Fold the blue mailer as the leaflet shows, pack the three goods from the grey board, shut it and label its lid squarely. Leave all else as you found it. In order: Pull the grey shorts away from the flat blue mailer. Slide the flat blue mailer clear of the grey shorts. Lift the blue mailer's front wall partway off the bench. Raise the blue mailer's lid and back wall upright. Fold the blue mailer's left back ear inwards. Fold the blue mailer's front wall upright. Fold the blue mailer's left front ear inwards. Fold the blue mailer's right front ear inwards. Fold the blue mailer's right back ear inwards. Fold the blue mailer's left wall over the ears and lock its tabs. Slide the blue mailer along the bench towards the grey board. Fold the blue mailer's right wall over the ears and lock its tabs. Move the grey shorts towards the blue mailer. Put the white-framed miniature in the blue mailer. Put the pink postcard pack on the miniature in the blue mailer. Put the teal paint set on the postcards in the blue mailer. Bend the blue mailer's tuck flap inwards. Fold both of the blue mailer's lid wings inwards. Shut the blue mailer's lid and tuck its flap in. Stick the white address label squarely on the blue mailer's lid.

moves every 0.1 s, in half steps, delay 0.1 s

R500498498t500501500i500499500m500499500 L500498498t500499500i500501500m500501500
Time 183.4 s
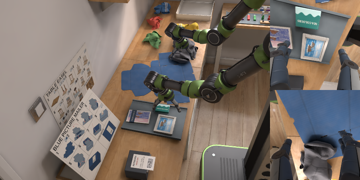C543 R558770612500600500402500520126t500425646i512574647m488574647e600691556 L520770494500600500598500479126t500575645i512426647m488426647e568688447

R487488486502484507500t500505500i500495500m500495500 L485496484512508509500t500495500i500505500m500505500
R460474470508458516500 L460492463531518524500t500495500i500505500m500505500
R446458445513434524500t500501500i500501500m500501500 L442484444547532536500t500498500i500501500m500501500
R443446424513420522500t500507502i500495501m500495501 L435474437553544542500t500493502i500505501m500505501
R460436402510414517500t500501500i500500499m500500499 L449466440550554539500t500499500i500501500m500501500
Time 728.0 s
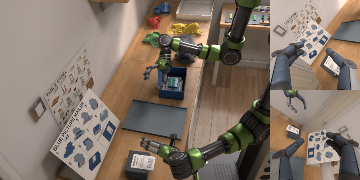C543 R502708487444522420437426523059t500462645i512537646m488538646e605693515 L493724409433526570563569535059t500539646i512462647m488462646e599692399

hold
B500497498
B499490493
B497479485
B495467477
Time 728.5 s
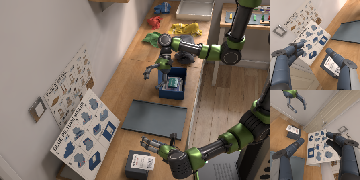C543 R502708489444522420437426524059t500462645i512537646m488538646e606693517 L493725411433525570563569535059t500539646i512462647m488462646e598692401

B494457470
B493448465
B491442460
B490437456
B489435454
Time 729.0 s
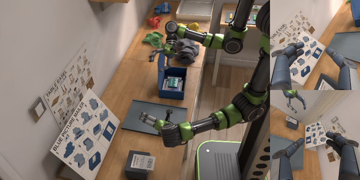C543 R511708526435522427440426531059t500462645i512537646m488538646e617693541 L494724450442526577566570527059t500539646i512462647m488462646e598692428

B490435454
B490437456
B491441458
B491447462
B493455468
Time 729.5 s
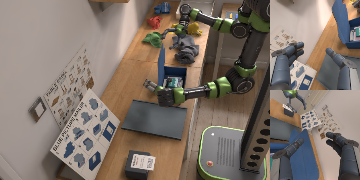C543 R532708577424522438446426540059t500462645i512537646m488538646e639693574 L502724504455526585570570516059t500539646i512462647m488462646e601692465

B495464475
B497474482
B498486490
hold
hold
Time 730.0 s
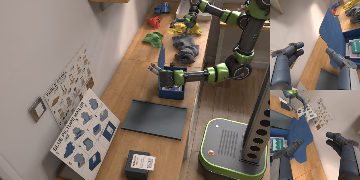C543 R546708602420521445450426544059t500462645i512537646m488538646e652693590 L510724532462526589571570510059t500539646i512462647m488462646e605692484

hold
hold
hold
hold
R482530516499496498500 L503500513500502502500
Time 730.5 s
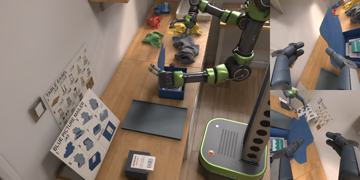C543 R545708600420522445450426544059t500462645i512537646m488538646e652693590 L510725531462525589571570511059t500539646i512462647m488462646e605692484

R459562525499494496500 L502508517
R438588534499492494500 L500532518500502502500
R433598537499492494500 L500554516500502502500
R433598539499492494500 L501550511
R439594538499492494500
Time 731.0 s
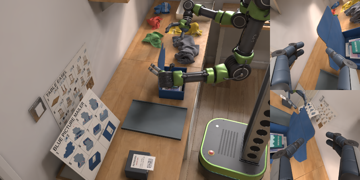C543 R537720605422523441446427543059t500462645i512537646m488538646e642691597 L510728534463525589570570509059t500539646i512462647m488462646e604692485

R458566527499494496500
hold
R495510503
hold
hold
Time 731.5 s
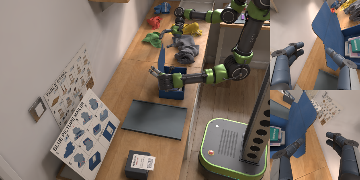C543 R529732611425524438443429541059t500462645i512537646m488538646e630687605 L510732535463525589570571509059t500539646i512462647m488462646e604692485

hold
L500500500
R499500494t500504500i500496500m500496500 L502500507t500496500i500504500m500504500
R494498466502498500500t500512500i500488500m500488500 L510498533498500501500t500488500i500512500m500512500
R488498433506498501500i500488500 L520496563497500505500t500488500i500512500m500512500
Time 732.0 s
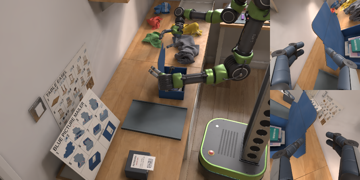C543 R529733610425525438442429541058t500462645i512537646m488538646e630687605 L510732535463525589570571509058t500538646i512463647m488463646e604692485

R485496418511496505500t500511500i500488500m500488500 L524494576491502510500t500487500i500512500m500512500
R485494426517496508500t500502500i500498500m500499500 L522492569490504514500t500496499i500502500m500502500
R491492446520494509500t500509498i500493499m500493499 L517492549485508517500t500489496i500508498m500508498
R496490468524490512500t500504500i500496500m500496500 L511492532485510521500t500498500i500502500m500501500
R500490482526488513500 L506492516482512522500t500491497i500508498m500507498
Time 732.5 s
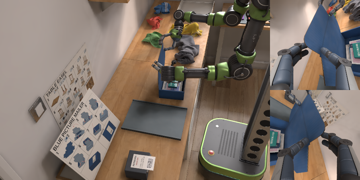C543 R526732597426527438444425534032t500476645i512524646m488525646e633689599 L514732547463528589565575504029t500522645i512476646m488476646e608693486

R502490490528486513500t500501500i500498500 L506492508482514524500t500485495i500512497m500512497
R506490493530486514500t500510497i500491498m500492498 L507490504479516526500t500484494i500513496m500513496
R510490492531484516500t500516494i500487496m500487496 L512490503479516528500t500493498i500507498m500505499
R519492490534484519500t500497502i500502501m500500501 L520490501477516534500t500500501i500504499m500498501
R528494486538484522500t500492503i500505501m500505502 L532492497476516537500t500504503i500502500m500494503
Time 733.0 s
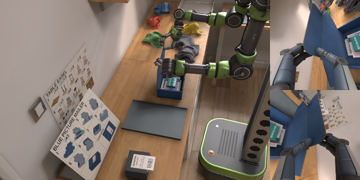C543 R526731595429533437449415513013t500485643i512516645m488515644e635690596 L515730550466534588552585487009t500512642i512482645m488489643e609693486

R533494483539484524500t500490503i500506501 L537494499476516539500t500504502i500501500m500494502
R537494482541484527500t500494502i500503501 L542494498475516541500t500503501i500501500
R537498482539482526500t500498500i500501500 L542498498477518542500t500502501i500501500m500497501
R539502485538480528500t500501500i500499500 L542502496479520542500i500499500m500497501
R539506485536478529500t500503499 L542508496481522543500t500501500
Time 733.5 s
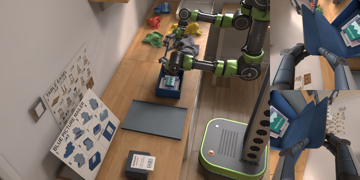C543 R532730592431539439463408483028t500476646i512521647m488520646e645692591 L521730549466539586525591468019t500518645i512481646m488482645e619693483

R539510485534478529500 L542512496481522543500
R541514485534478529500t500503499 L544514496483524543500
R543518486534478531500t500504499 L545518495483524543500m500499500
R543520486534476531500 L545520495483524543500
R541522485534476531500 L545524495483524543500t500499500
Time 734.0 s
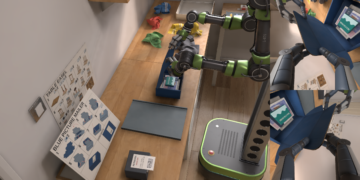C543 R540732589433540438486411457027t500476646i512521647m488520646e656693587 L530732548468540586492589455024t500520645i512478646m488480646e630691479

R536524486534476531500t500505499 L540526496483524543500t500498500
R534528488534476531500i500498500 L536528497483524543500t500497499i500502500m500501500
R528528488534476531500 L532530497485524544500t500496499
R523528489534476531500t500506499 L527530498485526544500
R516526492533476533500 L520528501485526544500
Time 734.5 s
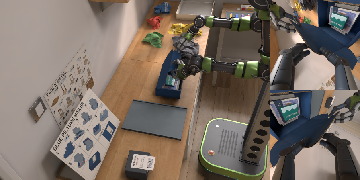C543 R547738587435541436513424437027t500477646i512521647m488520646e667692583 L537737547471541586459577450024t500521646i512479646m488480646e639688474

R512526495533476533500i500498499 L515528499485526544500
R507524496533476533500i500497499 L508526500485524544500t500497499i500501500
R505524497533476533500 L506524499485524544500m500499500
R502520499533476533500t500504499 L504522499485524544500t500498500
R502520500533476533500i500495499 L502520499487524544500t500499500
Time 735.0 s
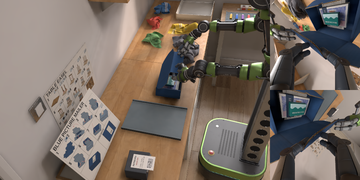C543 R550743586437542435540445427026t500479646i512523647m488520646e671691581 L540742547474541587431555453024t500520645i512478647m488480646e642687472

R502516500533476533500 L500518498487524544500
R501514502532478530500i500494498 L499516498488522542500
R501510504523484522500i500493498 L499512498490516531500
hold
R500502502i500493498
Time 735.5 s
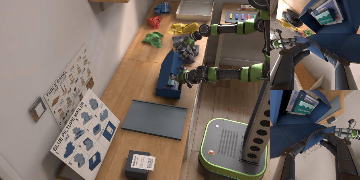C543 R550746586439542433561471426025t500479646i512523647m488520646e671691581 L540746547476542588412528463024t500520645i512478647m488479646e643687472

Ri500492498
Rt500503498
hold
R502498499t500502499i500491498
hold
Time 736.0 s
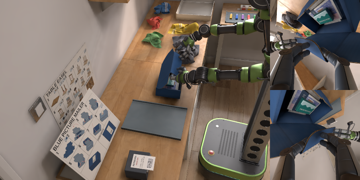C543 R550747586439542433562473426024t500479645i512522647m488520646e671691581 L540746547476542588410526464024t500520645i512478647m488479646e643687472

L501500496
hold
L501500496
hold
Ri500491497
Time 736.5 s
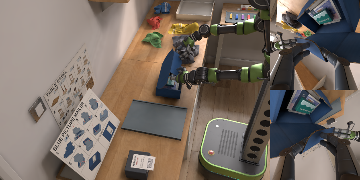C543 R550747586439542433562473426025t500479645i512521647m488520646e671691581 L540746546476542588410526464024t500520645i512478647m488479646e643687472

hold
Ri500491498
R500494500495506495500t500493500i500501499m500509500 L500494498504494491500i500501500
R498486501482516483500t500487500i500508499m500513500 L497486497510484476500t500499500i500499500
R495476505468528471500t500486500i500510499 L493476496516472459500t500502500i500498500m500498500
R494472507460534463500t500489499i500510500 L489472495519464449500t500503500i500497500m500497500
R494470509458538461500i500507501 L487470495520462445500t500504500i500497500m500495500
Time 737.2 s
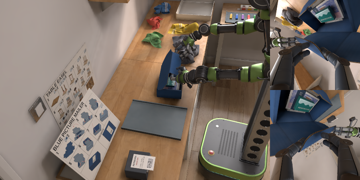C543 R549745586438541433555463425044t500467645i512526646m488530646e671691581 L539745546475540588416537460026t500521646i512477647m488479646e643687472

R491470510457538458500t500501500 L487470495520462445500t500509500i500493500m500492500
R487468517457538458500t500504501 L482468491520462443500t500511500i500489500m500491500
R483464529455536458500 L475464484520464443500i500489499m500493500
R476460548457534458500 L458460469520466443500i500491499
R468454570458528461500 L440454452519472447500i500497500
